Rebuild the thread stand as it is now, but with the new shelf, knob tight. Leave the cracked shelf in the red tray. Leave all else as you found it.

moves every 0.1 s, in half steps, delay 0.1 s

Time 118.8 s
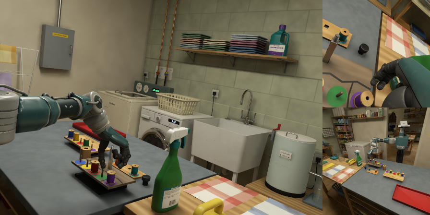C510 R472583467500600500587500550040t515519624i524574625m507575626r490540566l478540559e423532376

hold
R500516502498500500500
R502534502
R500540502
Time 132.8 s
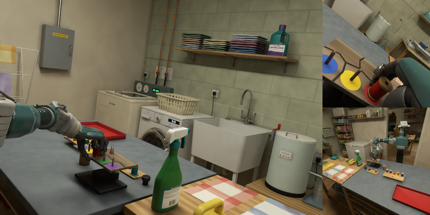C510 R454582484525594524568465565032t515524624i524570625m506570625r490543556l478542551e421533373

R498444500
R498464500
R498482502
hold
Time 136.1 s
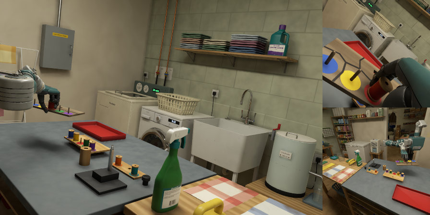C510 R377565572512594533533465588032t515524624i524570625m506570625r490543556l478542551e394532459

B528553572
B526550568
B522542558
R502496492 B516531543
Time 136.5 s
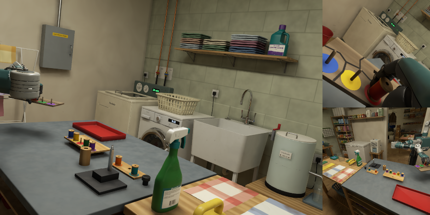C510 R338565610505594534514465593032t515524624i524570625m506570625r490543556l478542551e379532501

B509517525
hold
hold
hold
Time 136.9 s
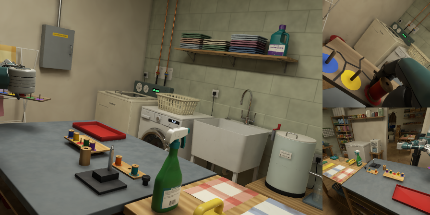C510 R319565623502594535505465594032t515524624i524570625m506570625r490543556l478542551e370532517

hold
hold
hold
hold
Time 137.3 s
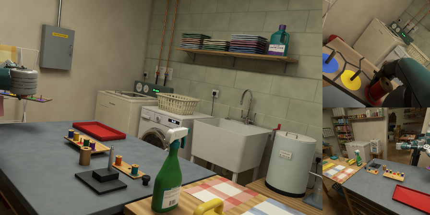C510 R321565622502594535506465594032t515524624i524570625m506570625r490543556l478542551e371532517

hold
hold
hold
R518504504500504500500
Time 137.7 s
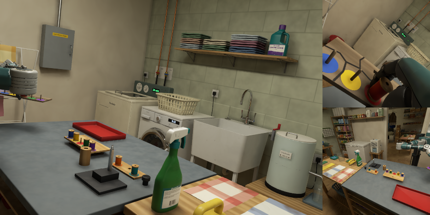C510 R321565622502594535506465594032t515524624i524570625m506570625r490543556l478542551e370532517

R540510512500510500500
R566518520500516500500
R580522524500518500500
R592524528500520498500
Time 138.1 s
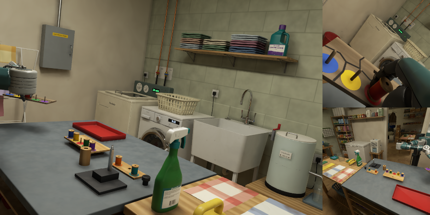C510 R326567624504594534510466593032t515524624i524570625m506570625r490543556l478542551e370532516

R594524530502522498500
R594526530502522498500
R594526530500522498500
R596526530500522500500
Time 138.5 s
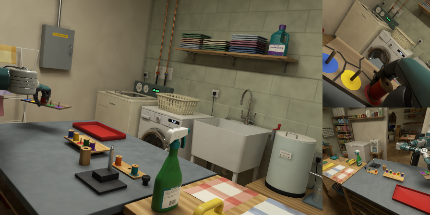C510 R348573631509594533525465591032t515524624i524570625m506570625r490543556l478542551e370532516

R596524530500522500500
R596524530500522498500
R594524530500522498500
R594524530502520498500
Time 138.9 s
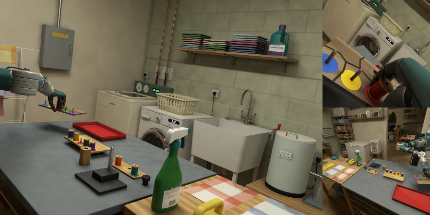C510 R368579637514594530538467586032t515524624i524570625m506570625r490543556l478542551e370533520

R594524528502522498500
R594524530500522498500
R594524530500522498500e494508552
R596524532500522498500
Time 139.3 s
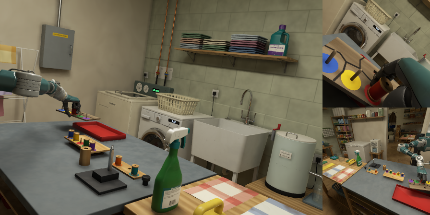C510 R388585643519594528550467580032t515524624i524570625m506570625r490543556l478542551e370536527

R596522530502522498500
R590522528502520500500
R582520526502518498500
R562514520500516498500
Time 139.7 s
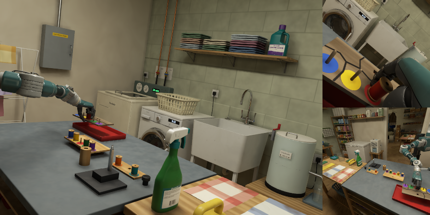C510 R408590650523594524561467572032t515524624i524570625m506570625r490543556l478542551e367538538

R542508514500510498500
R520502506
R504498500502502498500
hold
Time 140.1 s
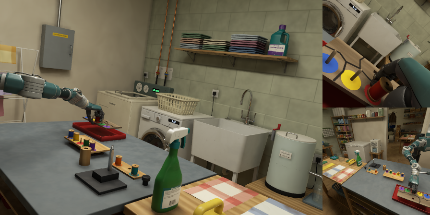C510 R418593653525594522567467567032t515524624i524570625m506570625r490543556l478542551e364541547

hold
hold
R496498498500500500500
R494502496498502500500
R494506494496502500500
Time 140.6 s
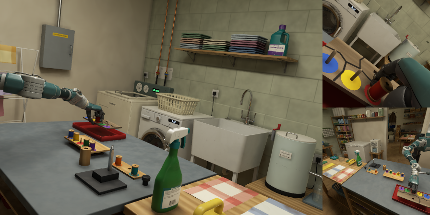C510 R418593653525594522567466566032t515524624i524570625m506570625r490543556l478542551e364541547

R492508494
R492506492498502502500
R492506492496502502500
R492506494
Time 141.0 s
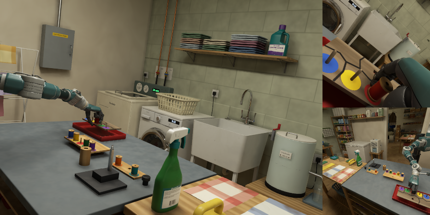C510 R417595653525595520568468566032t515524624i524570625m506570625r490543556l478542551e364541547

R492506494496500500500
R492506494
R494506494498502500500
R496508494
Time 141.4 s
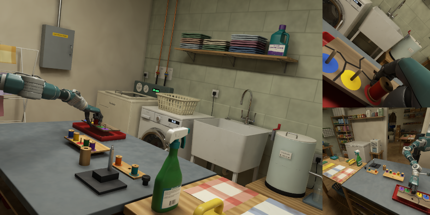C510 R416597651524596517569471567032t515524624i524570625m506570625r490543556l478542551e364541547

R496508496
R496508496500500500500
R496508498
R496508498
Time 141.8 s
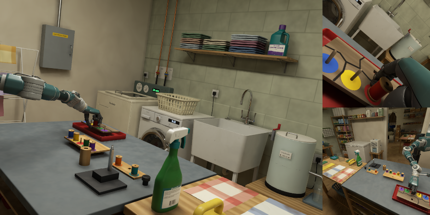C510 R416599651524596516569471566032t515524624i524570625m506570625r490543556l478542551e364542547

R496508498500500500500
R498508496
R498508496
R496508498
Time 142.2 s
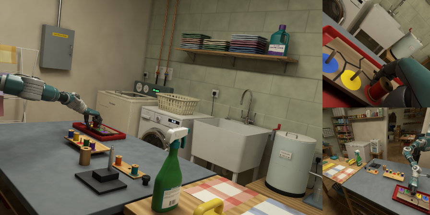C510 R416602651524596516569472566032t515524624i524570625m506570625r490543556l478542551e363543548

R496508498
R496510498
R498510496
R496508498
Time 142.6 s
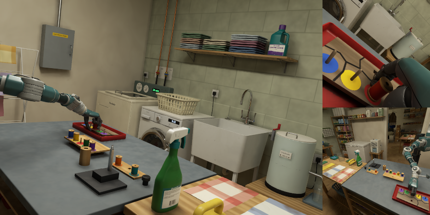C510 R416604651524596516569472566032t515524624i524570625m506570625r490543556l478542551e363544549

R498506498
R496506498
hold
R498498498
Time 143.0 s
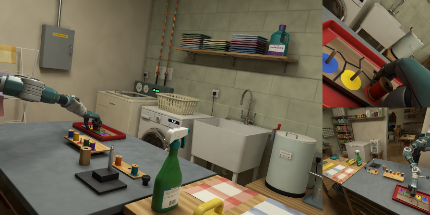C510 R416606651524596516569472566032t515524624i524570625m506570625r490543556l478542551e363545549

hold
hold
hold
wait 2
Rt501515496i500492498m499493498
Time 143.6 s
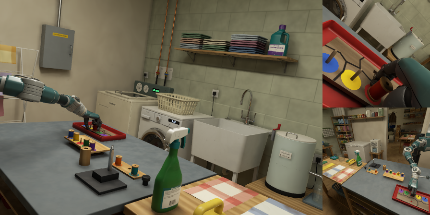C510 R416606651523596516569472566032t515524624i524570625m506571625r490543556l478542551e363545549

Rt500506499i500497499m500497499
Rt500499500i500501500m500501500
Rt500499500i499501500
Rt500498500i499501500m500501500
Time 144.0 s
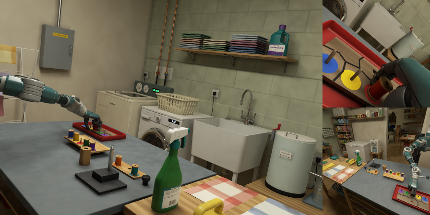C510 R416606651523596516569472566034t515523624i524572625m506572625r490543556l478542551e363545549

Rt500497500i500502500m500502500
Rt500495500i500503500m500504500
Rt500495500
Rt500495500i499500500m500502500
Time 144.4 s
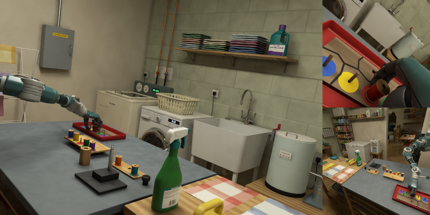C510 R416606651524596516569472566038t515522624i524574625m506574626r490543556l478542551e363545549

Rt500495501i500499500
hold
R500486498498500506500t500495501
R502472502494500512500
R504460504494498516500t500498500r500499501l500499501
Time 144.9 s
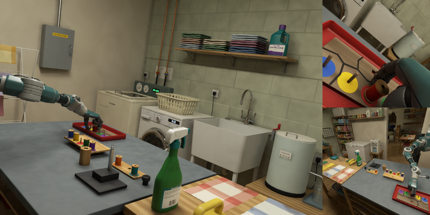C510 R416605651522596515570473567043t515518624i524575625m506576626r490543556l478542551e363544549

R502462504496498514500t500501500i500501500r500499502
R502474500498498510500r500498506l501498505
Rr500499504l501499503
Ri500501500r500499506l501499506
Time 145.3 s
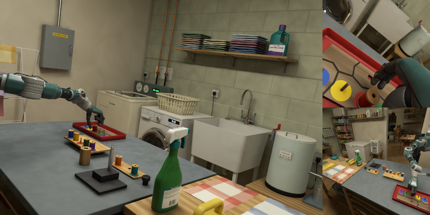C510 R417599652512599512571483568044t515517624i524575625m506576626r490541560l478540554e362542552

Rr500499505
Rl500499504
hold
Rr500500501
R496498496
